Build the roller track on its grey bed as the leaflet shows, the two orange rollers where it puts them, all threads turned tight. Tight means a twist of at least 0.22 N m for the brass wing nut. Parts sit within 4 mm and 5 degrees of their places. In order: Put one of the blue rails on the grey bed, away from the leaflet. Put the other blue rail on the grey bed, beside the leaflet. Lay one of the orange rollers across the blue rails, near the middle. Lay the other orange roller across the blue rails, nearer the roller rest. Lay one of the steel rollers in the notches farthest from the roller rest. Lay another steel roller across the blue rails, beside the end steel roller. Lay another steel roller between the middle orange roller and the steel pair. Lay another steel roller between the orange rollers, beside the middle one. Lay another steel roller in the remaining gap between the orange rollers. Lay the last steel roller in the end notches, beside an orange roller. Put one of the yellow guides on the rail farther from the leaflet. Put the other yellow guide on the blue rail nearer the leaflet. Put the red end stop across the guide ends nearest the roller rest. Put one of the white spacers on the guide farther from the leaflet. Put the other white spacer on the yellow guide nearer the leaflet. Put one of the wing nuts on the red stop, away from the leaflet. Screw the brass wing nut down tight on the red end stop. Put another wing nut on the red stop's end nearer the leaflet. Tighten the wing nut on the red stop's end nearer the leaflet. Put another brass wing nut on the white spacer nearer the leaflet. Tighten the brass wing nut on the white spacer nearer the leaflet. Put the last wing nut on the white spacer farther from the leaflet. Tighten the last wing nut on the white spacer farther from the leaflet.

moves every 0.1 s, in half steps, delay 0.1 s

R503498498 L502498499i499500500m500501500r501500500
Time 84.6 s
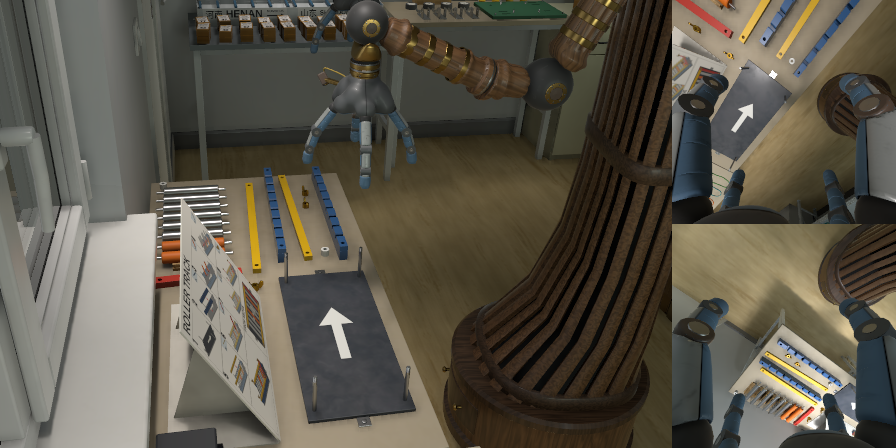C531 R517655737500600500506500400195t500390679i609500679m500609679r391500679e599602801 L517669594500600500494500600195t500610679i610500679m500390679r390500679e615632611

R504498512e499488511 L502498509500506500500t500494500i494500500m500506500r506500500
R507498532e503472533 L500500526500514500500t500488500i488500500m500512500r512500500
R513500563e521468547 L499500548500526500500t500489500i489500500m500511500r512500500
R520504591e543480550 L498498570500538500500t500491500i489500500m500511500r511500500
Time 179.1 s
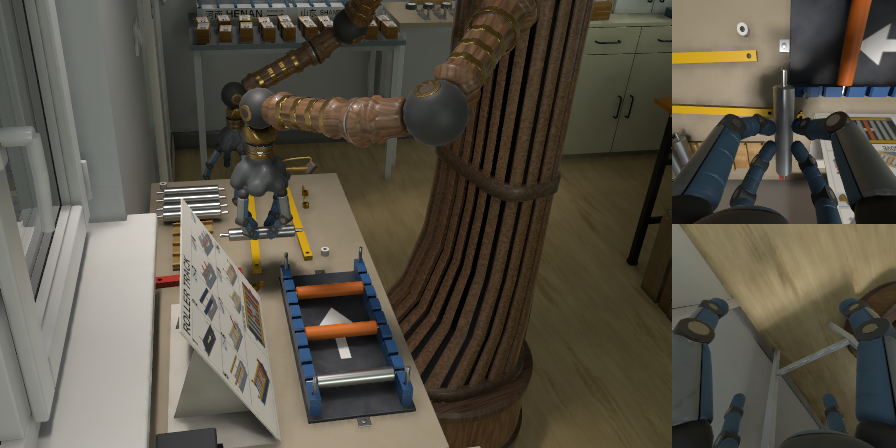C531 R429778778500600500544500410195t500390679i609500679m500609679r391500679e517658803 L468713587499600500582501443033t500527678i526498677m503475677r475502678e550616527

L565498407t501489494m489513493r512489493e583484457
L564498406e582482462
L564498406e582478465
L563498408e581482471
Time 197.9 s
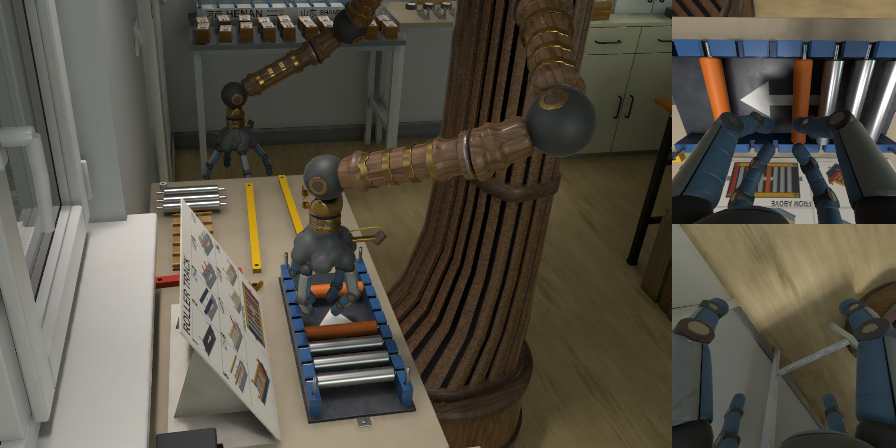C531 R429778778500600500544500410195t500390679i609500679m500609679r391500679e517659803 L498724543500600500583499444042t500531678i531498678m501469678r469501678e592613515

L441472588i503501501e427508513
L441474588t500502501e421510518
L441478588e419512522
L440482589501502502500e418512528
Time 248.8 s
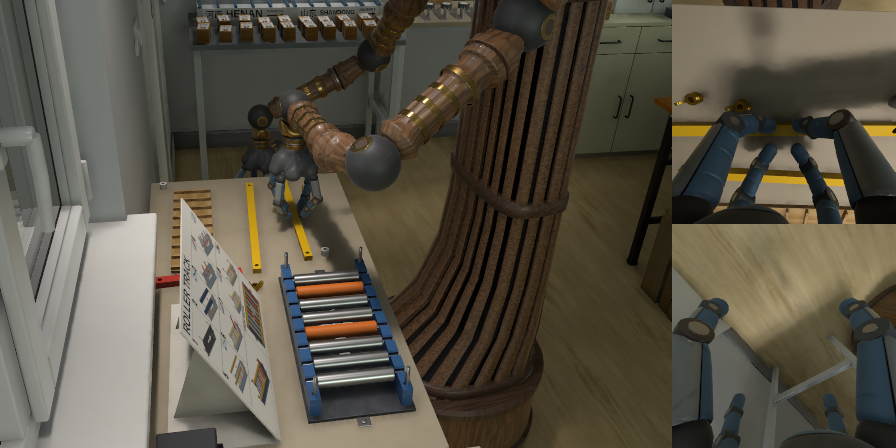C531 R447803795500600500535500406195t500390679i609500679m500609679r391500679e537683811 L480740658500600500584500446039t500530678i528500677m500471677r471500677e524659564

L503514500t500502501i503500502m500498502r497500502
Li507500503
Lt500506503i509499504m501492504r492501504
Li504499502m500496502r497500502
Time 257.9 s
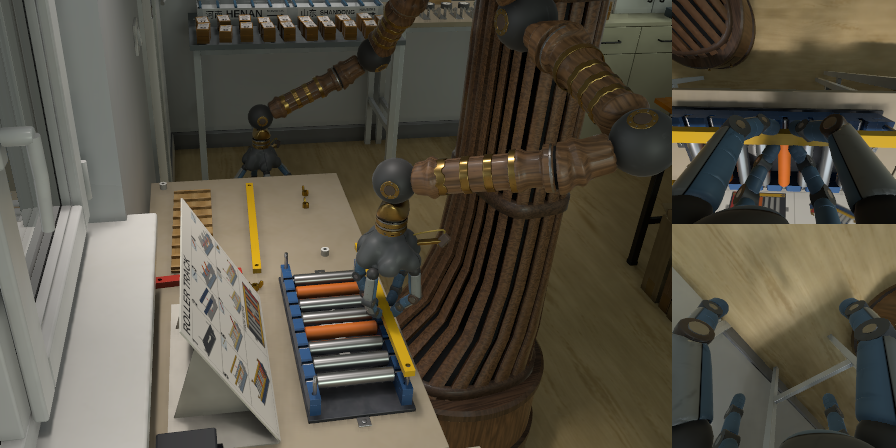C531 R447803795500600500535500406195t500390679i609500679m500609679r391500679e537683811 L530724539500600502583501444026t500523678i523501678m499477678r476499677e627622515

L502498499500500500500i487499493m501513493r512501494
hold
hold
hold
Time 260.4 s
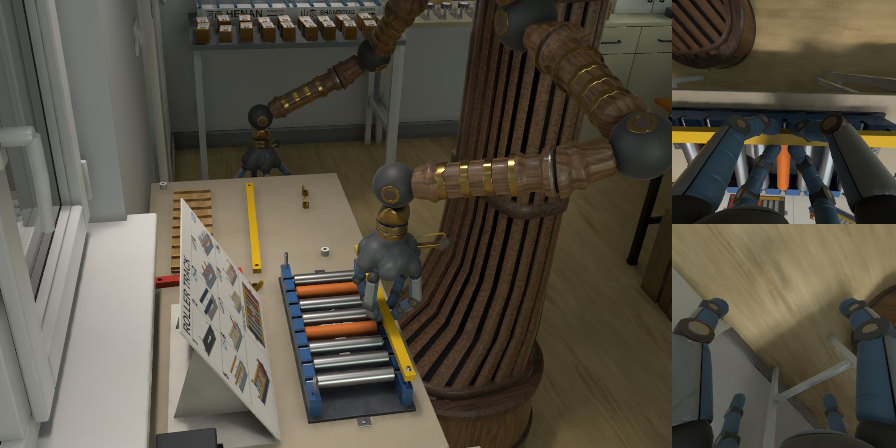C531 R447803794500600500535500406195t500390679i609500679m500609679r391500679e537683811 L531726538500600503583501444026t500523678i522502677m498478678r477498677e627623515

L503508500r513507493
L503508500
L503508500
L501508502
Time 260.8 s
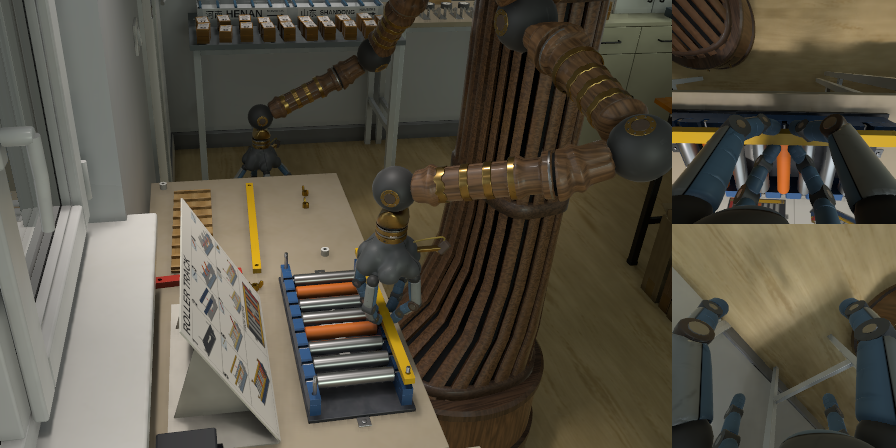C531 R447803794500600500535500406195t500390679i609500679m500609679r391500679e537683811 L531728538500600503583501444026t500524678i522502677m498478678r477498677e627624515

L501508502
L501508502
L503506500i488493494m506513493r513508493
L503506500
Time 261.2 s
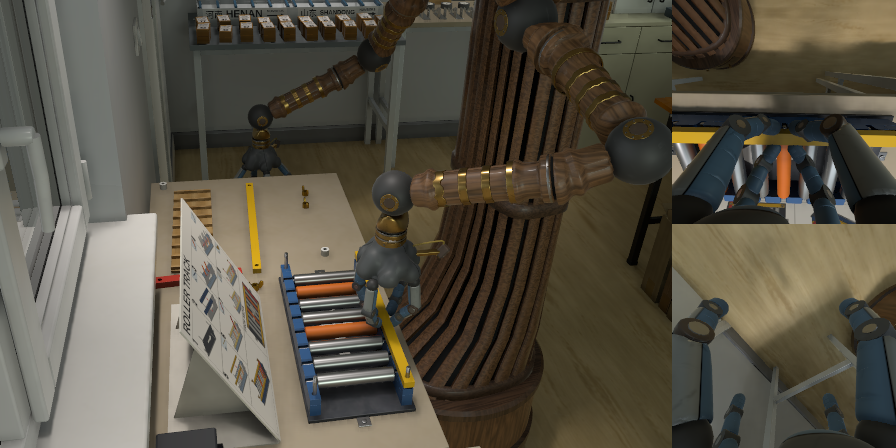C531 R447803794500600500535500406195t500390679i609500679m500609679r391500679e537683811 L531730539500600503583501444026t500524678i522502677m498478678r477499677e627625515

L503508500
L501508502
hold
hold
Lt500493497i492496496m504509496r509504496
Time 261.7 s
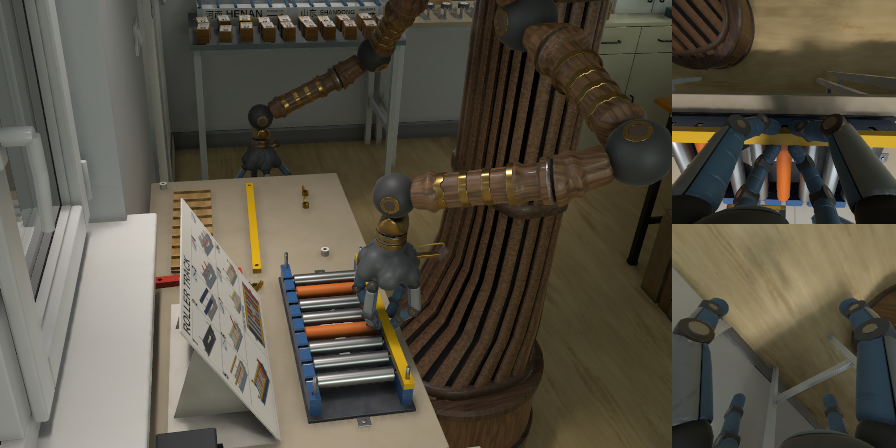C531 R447803794500600500535500406195t500390679i609500679m500609679r391500679e537683811 L531731539500600503583501444026t500524678i522502678m498478678r477499677e627626516

L502502499t500498499i498498499m501503499r503502499
Lt500501500i501500500m500499500r499500500
L502500499t500501500i501500500m500499500r499500500
Lt500502500i502499500m500498500r498501500
L500496503t500503500i503499500m501498500r498501500
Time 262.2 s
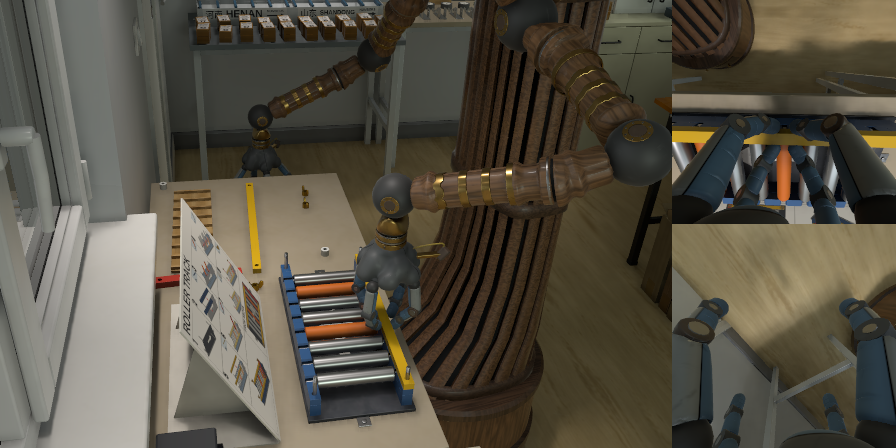C531 R447803794500600500535500406195t500390679i609500679m500609679r391500679e537683811 L531731538500600503583501444029t500525678i524503678m497476678r475498678e627626516

L494484512t500507500i508499500m501492500r493501500
L484474525t500509500i511498501m502490501r490502501
L468470547t500506500i508498501r493501501
L454472568498502501500e436502489
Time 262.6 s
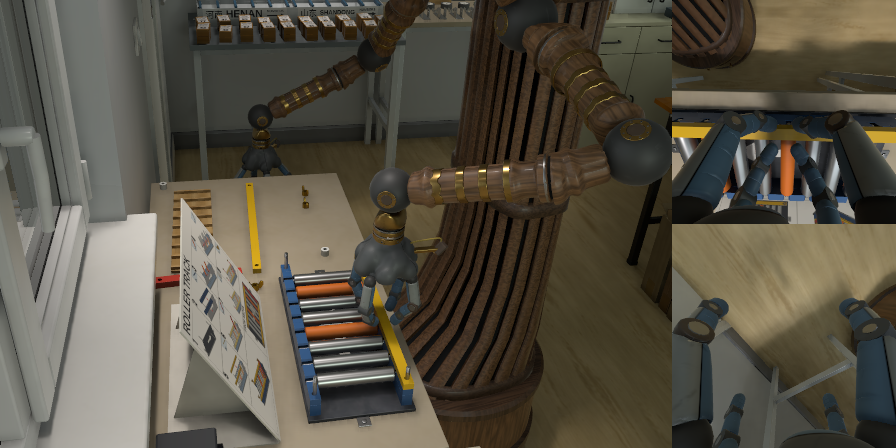C531 R447802794500600500535500406195t500390679i609500679m500609679r391500679e537683811 L529728541500600503583502444042t500532678i531502678m498470678r469499678e625626515

L447474579m501498500e420508491
L443476584e412512494
L443480587500502500500r499500500
L445482585
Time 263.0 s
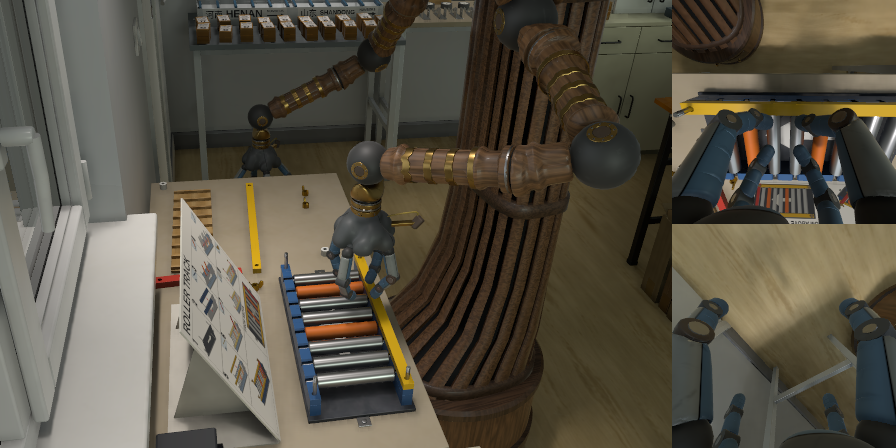C531 R447803794500600500535500406195t500390679i609500679m500609679r391500679e537683811 L517723557500600502583501444050t500535679i535500679m500465679r466500678e609627513

L443482584500502500500
L443484584
L443488587e395514518
L445492585500502500500
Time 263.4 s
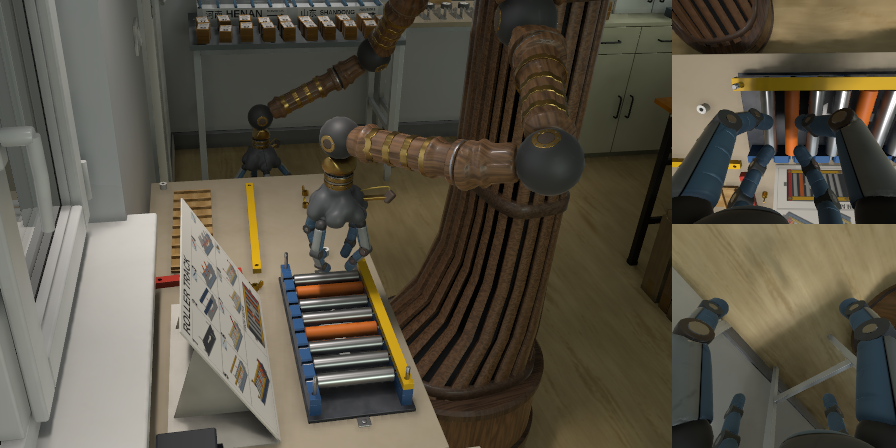C531 R447803794500600500535500406195t500390679i609500679m500609679r391500679e537683811 L504719575500600501582501442050t500535679i535500679m500465679r465500679e588632515

L445500585
L446508587
L445510585500502503500
L443512584e404520549
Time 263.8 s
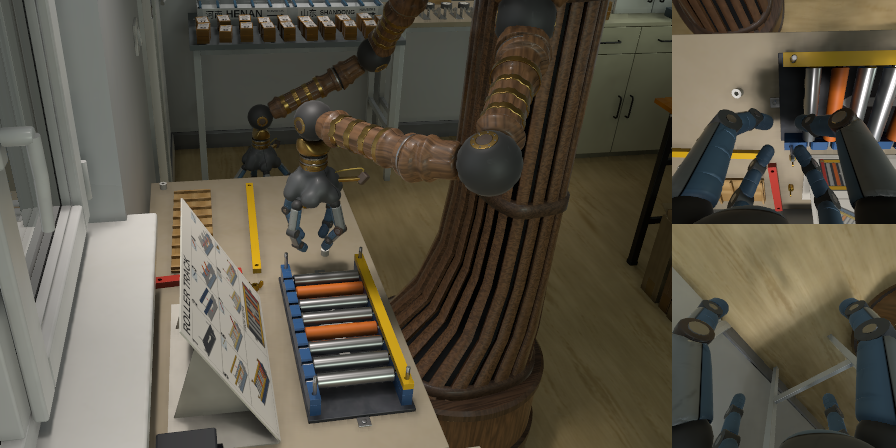C531 R447803795500600500535500406195t500390679i609500679m500609679r391500679e537683811 L492719594501600501581500442050t500535679i535500679m500465679r465500679e565636521

L442512582e406514552
L441512581
L441512581501502502500
L441512581
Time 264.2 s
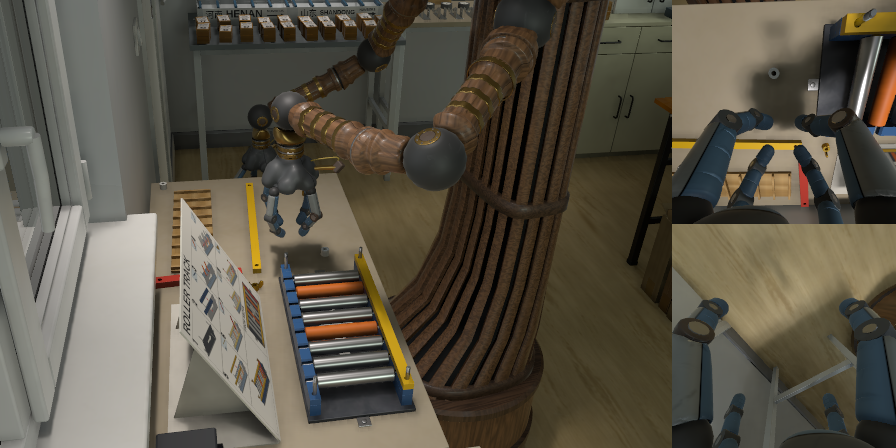C531 R447803795500600500535500406195t500390679i609500679m500609679r391500679e537683811 L478722613501600500581500441050t500535679i535500679m500465679r465500679e545640533

L440512579500502503500
L443514580e425508573
L448514570e436504567
L455512560e450506559
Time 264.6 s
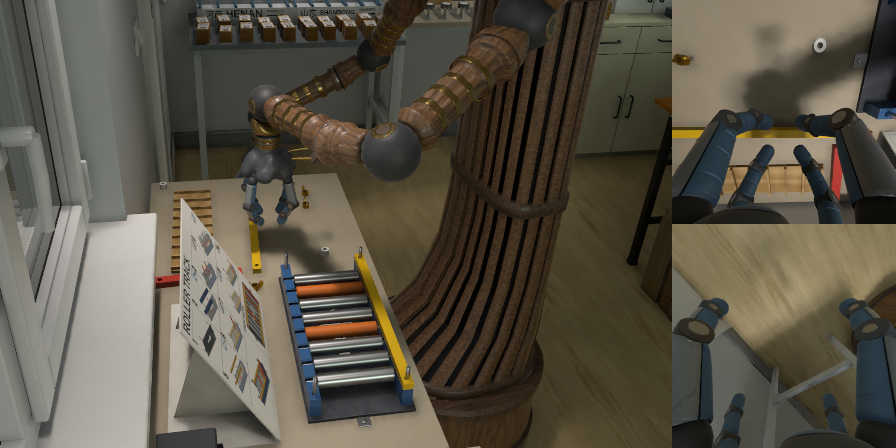C531 R447803795500600500535500406195t500390679i609500679m500609679r391500679e537683811 L465725630501600500580499440050t500535679i535500679m500465679r465500679e527643548

L466510544
L474508532
L481510525
L487512520
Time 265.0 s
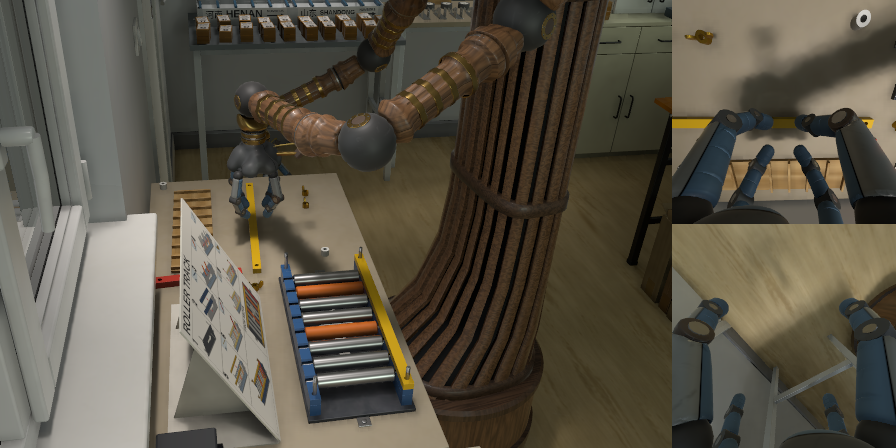C531 R447803795500600500535500406195t500390679i609500679m500609679r391500679e538683811 L456728642500600500580500440050t500535679i535500679m500465679r465500679e518645560

L493510510
L500506503
hold
L503498498500500500500
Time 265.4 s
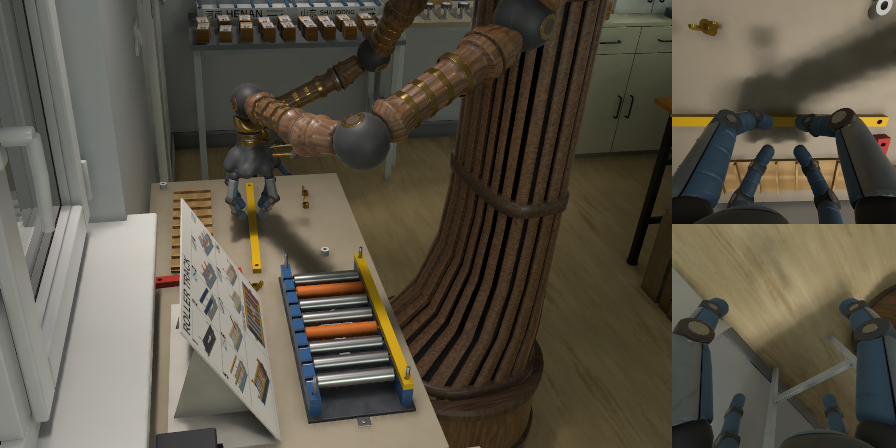C531 R447803795500600500535500406195t500390679i609500679m500609679r391500679e538683811 L454730644500600500580500440050t500535679i535500679m500465679r465500679e517646562

L502498499
hold
hold
hold
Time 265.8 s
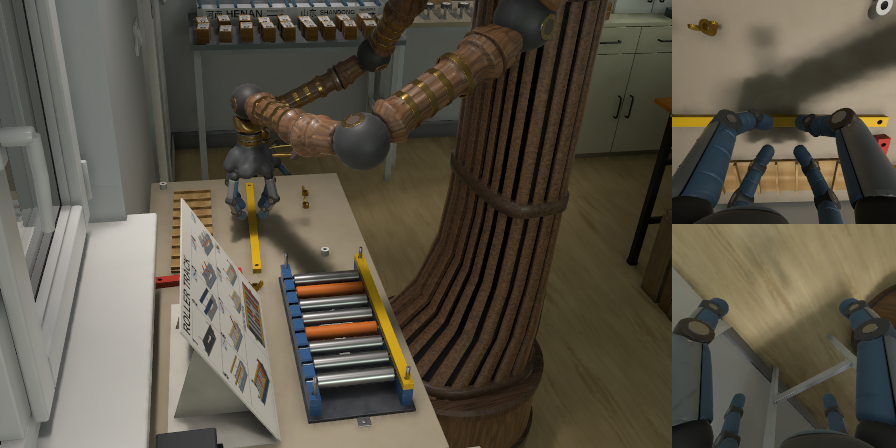C531 R447803795500600500535500406195t500390679i609500679m500609679r391500679e538683811 L454730644500600500580500440050t500535679i535500679m500465679r465500679e517646562

L503498498
L505498496
hold
hold
hold
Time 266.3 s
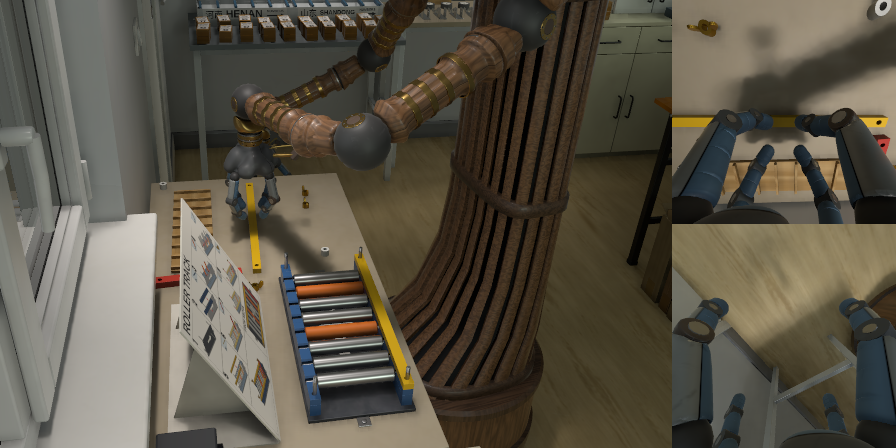C531 R447803795500600500535500406195t500390679i609500679m500609679r391500679e537683811 L454730644500600500580500440050t500535679i535500679m500465679r465500679e517646562

L502518499t500499500
L503538498t500497499i495500498m500505498r504500498e500514510
L503546498t500499500i498500500m500502500r501500500
L502540496i498500500m500502500r501500500
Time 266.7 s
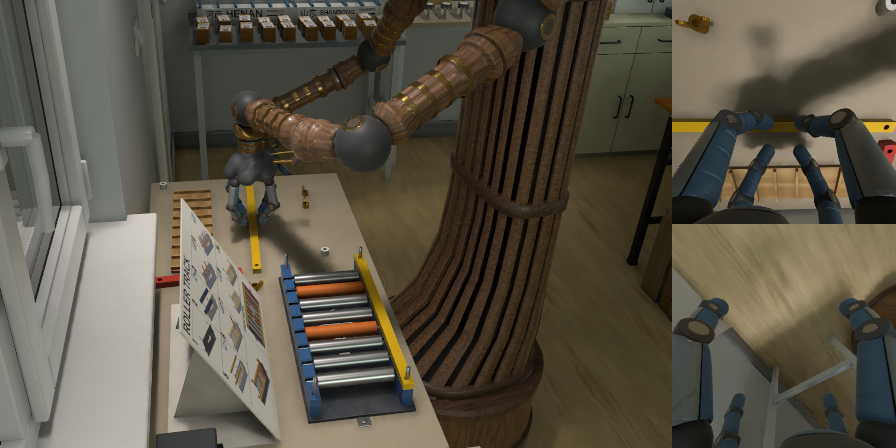C531 R447803795500600500535500406195t500390679i609500679m500609679r391500679e537683811 L455736644501600500580500440046t500533678i533500678m500467678r467500678e518647562

L502532499t500496499i494500498m500506498r506500498
L502524499t500498501i499500501m500501501r502500501
L503512500t500498499i496500499m500504499r503500499
Lt500501501i502500502m500498502r498500502
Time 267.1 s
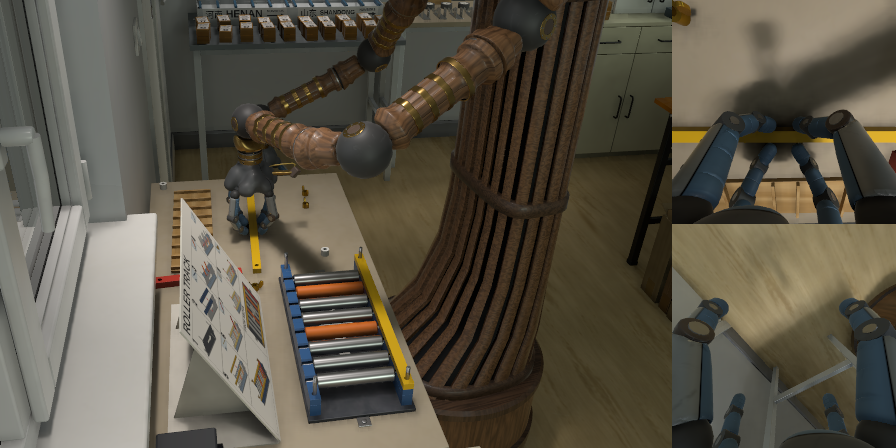C531 R447803795500600500535500406195t500390679i609500679m500609679r391500679e537683811 L454743643500600500580500440041t500531678i530500678m500470678r470500678e519651564

Li501500501r499500501
L503498498i502500501m500498501
Lt500498500i497500500m500503500r502500500
Lt500495500i495500500m500506500r505500500
Lt500495500i495500500
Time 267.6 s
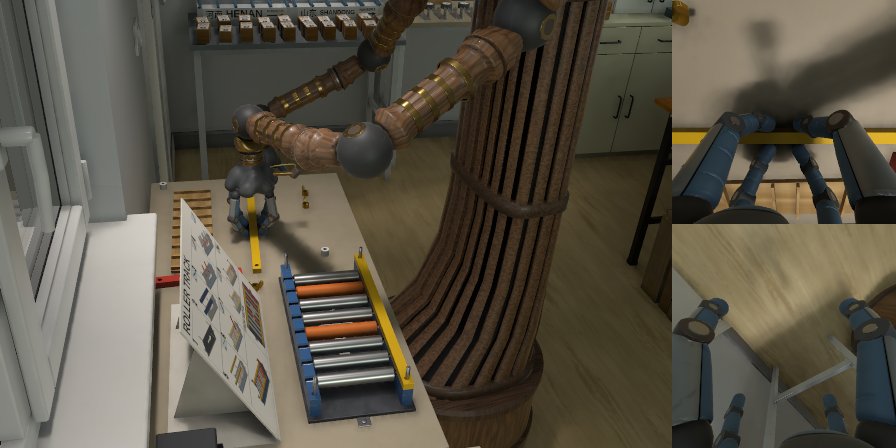C531 R447803795500600500535500406195t500390679i609500679m500609679r391500679e537683811 L455743644500600500580500440042t500531679i530500679m500470679r469500679e519651564

Lt500495500i494500500m500506500r505500500
Lt500495500i499500500m500501500r505500500
L502500499t500500499m500501499r505500500
L502500499t500497498i495499497m500506497r504500498
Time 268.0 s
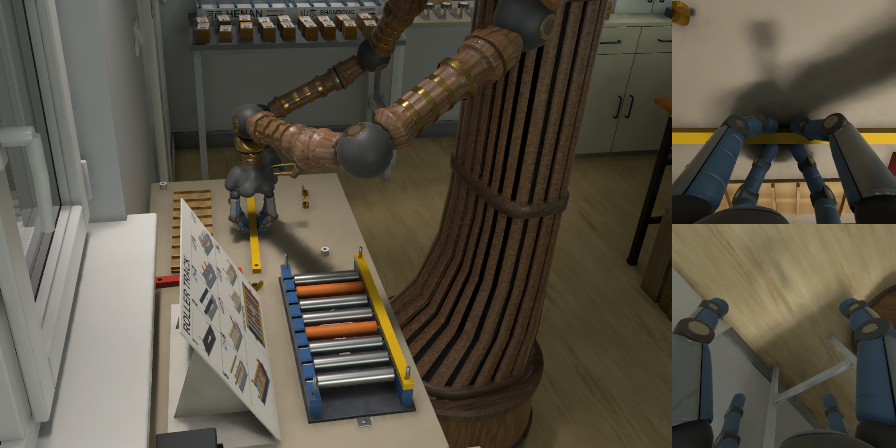C531 R447803795500600500535500406195t500390679i609500679m500609679r391500679e537683811 L455743644500600500580500440032t500526679i526501680m500474680r474500679e519651564

Lt500494497i488499495m500512495r508501496
Lt500490495i483499492m501516492r513501492
Lt500490495m502515492r514501492
Lm503514493
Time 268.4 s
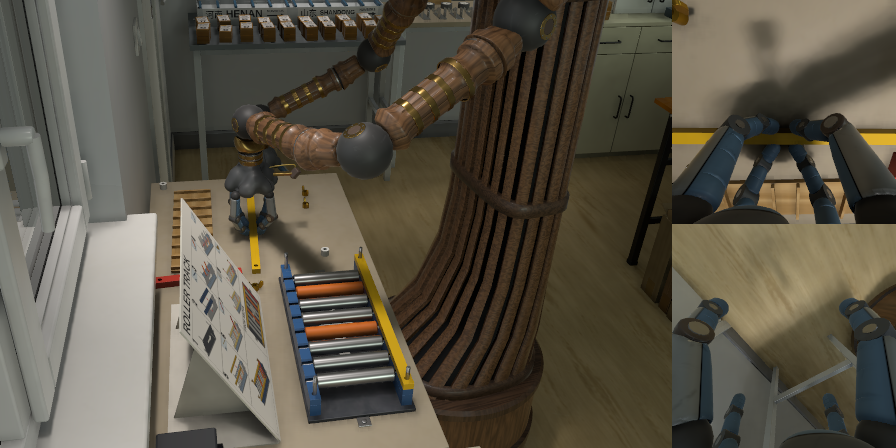C531 R447803795500600500535500406195t500390679i609500679m500609679r391500679e537683811 L454743644500600500580500440028t500525678i523501678m498477678r476499678e519651564

Lr512503494
Lt500491496i486497493m504513494
Lr512504494
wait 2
L503494498
L506480485i486496493m505513494r512505494
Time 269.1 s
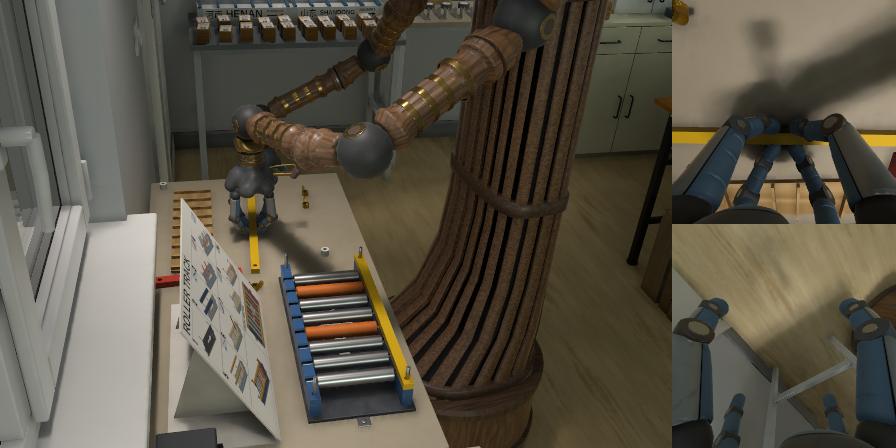C531 R447803795500600500535500406195t500390679i609500679m500609679r391500679e537683811 L454743644500600500580500440026t500524678i523502678m498478678r477498678e519651564

L510468470
L517456447e520474454
L524448426e531466438
L527446414i486495493m505513493r512506494e542468433
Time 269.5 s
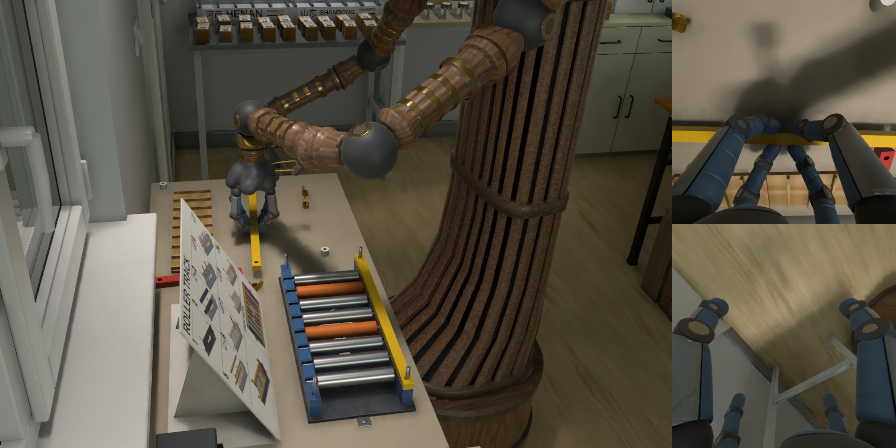C531 R447803795500600500535500406195t500390679i609500679m500609679r391500679e538683811 L457736635500600500580500440026t500524678i523502678m498478678r477498678e524646554

L528448408500498500500e547470433
L528450408e550468437
L528452408i486494493m506513493r512507494e553472441
L529456407e556472445
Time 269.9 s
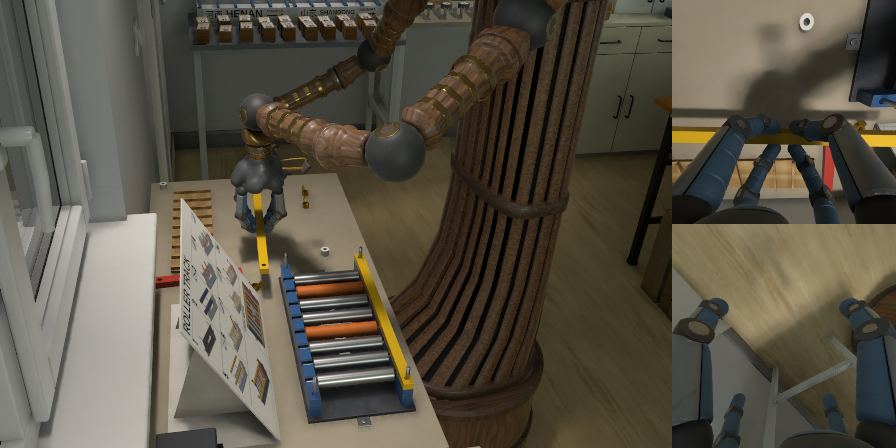C531 R447803795500600500535500406195t500390679i609500679m500609679r391500679e538683811 L462726618499600500580501441026t500524678i523502678m498478678r477499678e533641542

L530462404499498498500e557470446
L531468403e561474451
L530476401e563476454
L532484400t500490495m507512494r511508494e565476457
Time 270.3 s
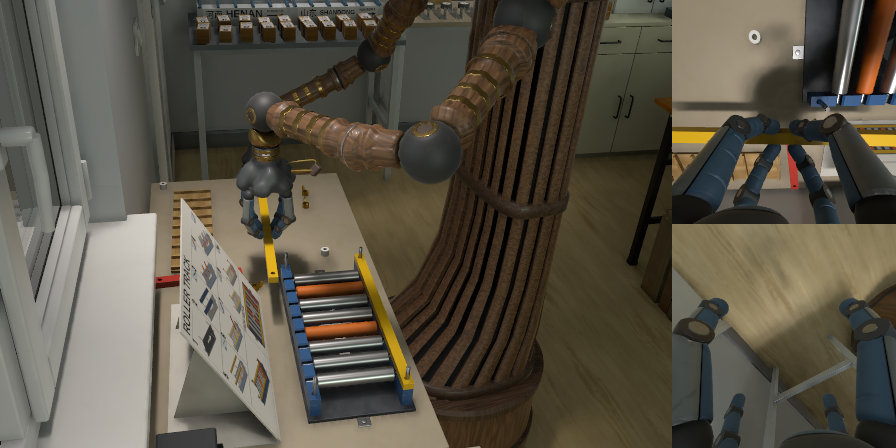C531 R447803795500600500535500406195t500390679i609500679m500609679r391500679e537683811 L468718598499600500581500441026t500524678i523502678m498478678r477499678e547635530

L532488397
L532490397500498500500
L533494399
L533496399i485493492e562482475
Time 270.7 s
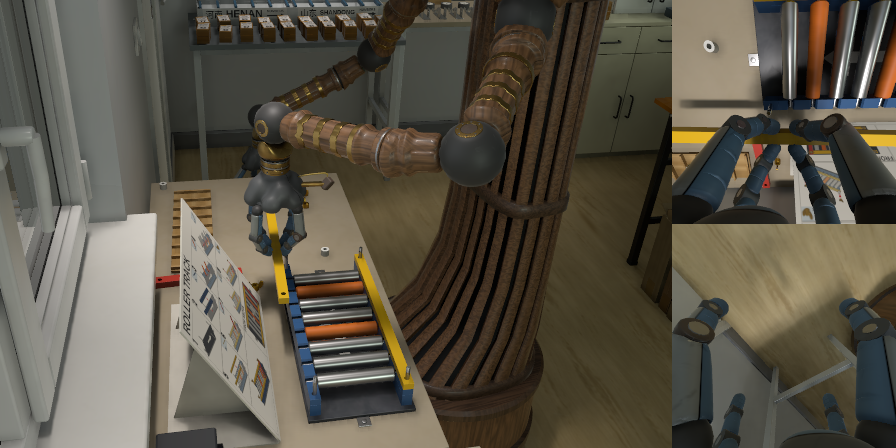C531 R447803795500600500535500406195t500390679i609500679m500609679r391500679e537683811 L474715576500600500581500442027t500524678i523502678m498478678r477499678e563631521

L532496400499498498500e559480478
L530496398e558484480
L532498400m508512493r511509494e553488484
L529498410e546486487
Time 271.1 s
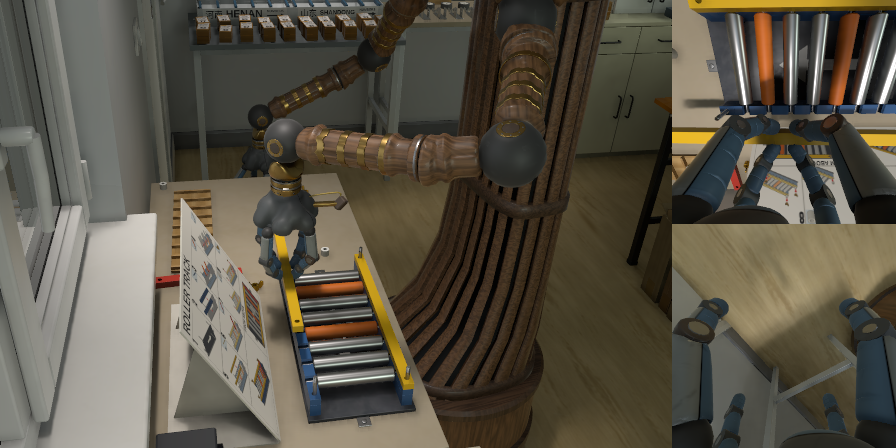C531 R447803794500600500535500406195t500390679i609500679m500609679r391500679e537683811 L481715554500600500582500442027t500524678i523501678m498478678r477499678e577628516

L526498422
L521498439500498500500
L515502453
L512504466i486492492m509512494
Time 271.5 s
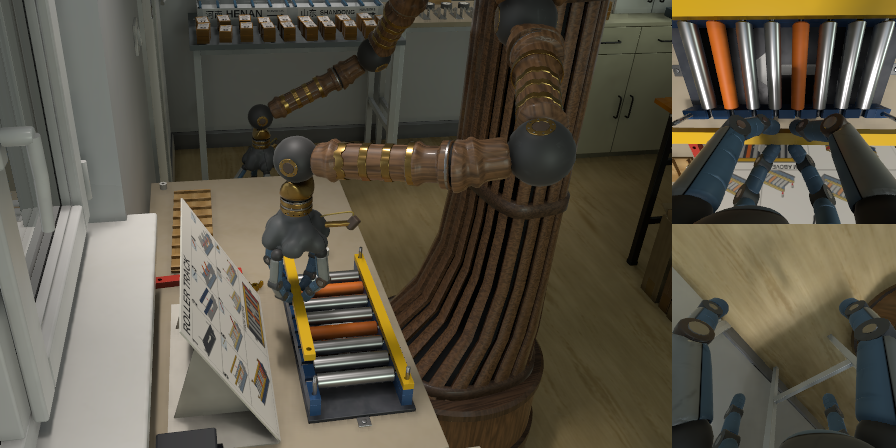C531 R447803794500600500535500406195t500390679i609500679m500609679r391500679e537683811 L487715535500600500582500443027t500524678i523501678m498478678r477499678e588626513

L509506473
L506506485
L503506498
hold
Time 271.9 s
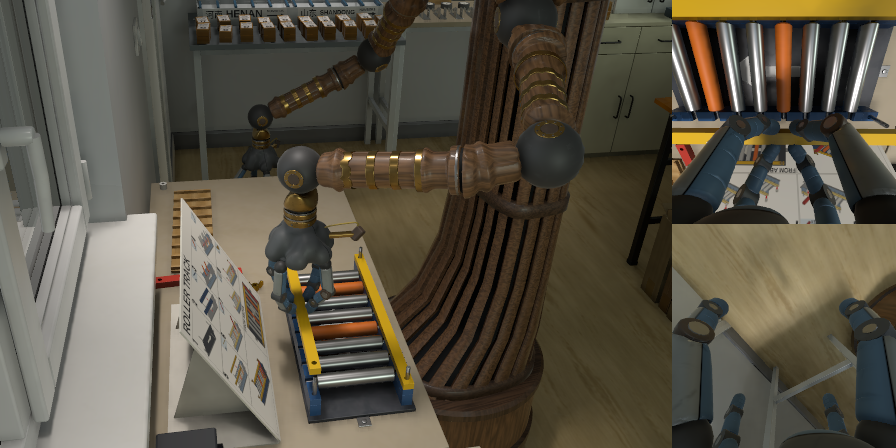C531 R447803794500600500535500406195t500390679i609500679m500609679r391500679e537683811 L488716530500600500582500443027t500524678i523501678m498478678r477499678e590627513

L501500502
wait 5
L501498502
hold
hold
hold
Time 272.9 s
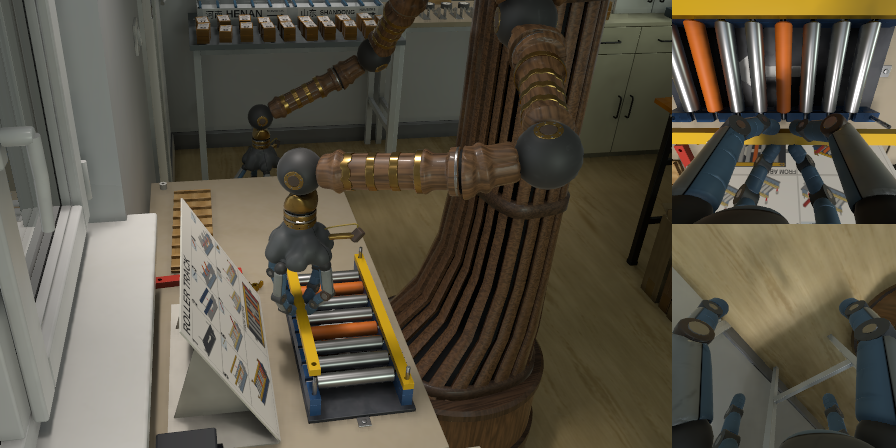C531 R447803794500600500535500406195t500390679i609500679m500609679r391500679e537683811 L488717530500600500582500443027t500524678i523501678m498478678r477499678e589627513

L503500500
L504506502
L504508502
L504510502502500499500i486491493m509513494
L503510500503500498500
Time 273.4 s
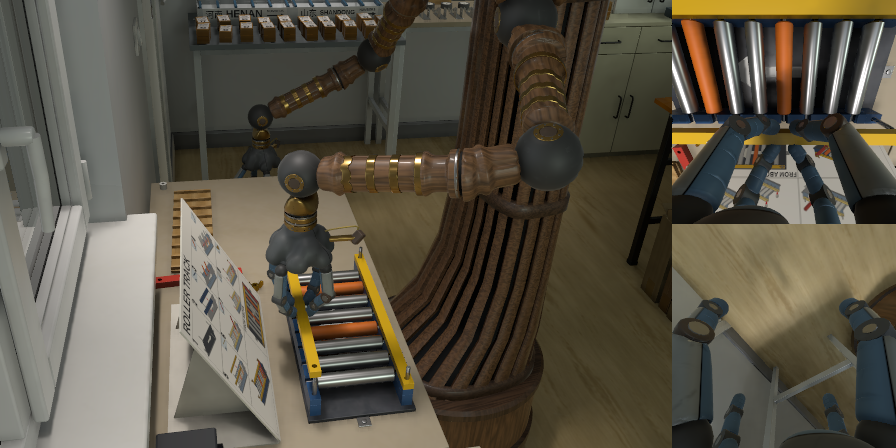C531 R447803794500600500535500406195t500390679i609500679m500609679r391500679e537683811 L488719531500600500582500443027t500524678i523501678m498478678r477499678e590628514

L501510502
L501508502e488500501
L503508500
L503506500
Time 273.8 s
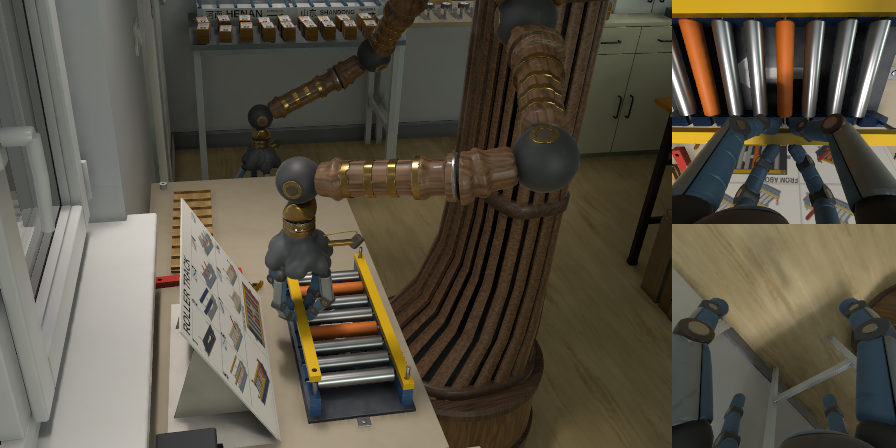C531 R447803794500600500535500406195t500390679i609500679m500609679r391500679e537683811 L488721531501600501582500443027t500524678i523501678m498478679r477499678e589629514

L503508500
L503508500
L502504499500498500500
L502502499
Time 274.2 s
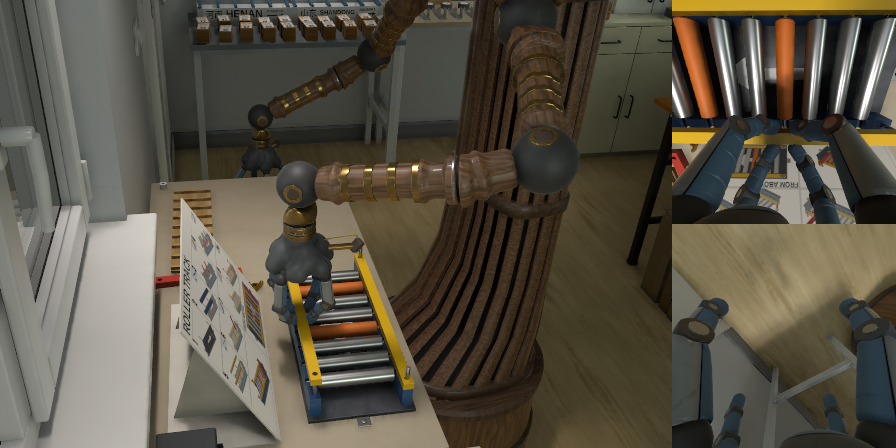C531 R447803794500600500535500406195t500390679i609500679m500609679r391500679e537683811 L489723531501600501582500443027t500524678i523501678m498477679r477499678e589630514

L501500502
L501500502500502500500
hold
L502502499500502500500
